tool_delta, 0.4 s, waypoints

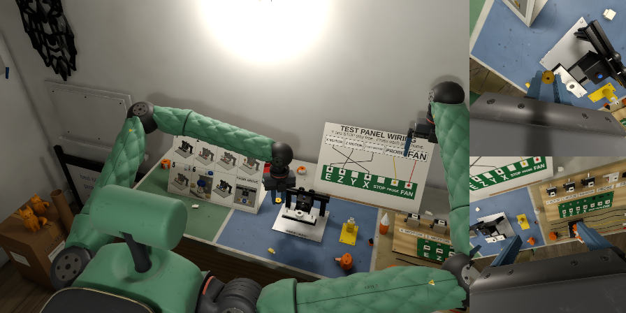R 577 713 927, 0 100 0, 92 0 -39, 110. L 117 940 985, -1 100 0, 99 1 14, 23. Base. Camera 1078, -3 60 80, 100 5 0

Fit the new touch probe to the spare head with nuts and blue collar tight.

R500499500 L490534521500500502490 B500500500
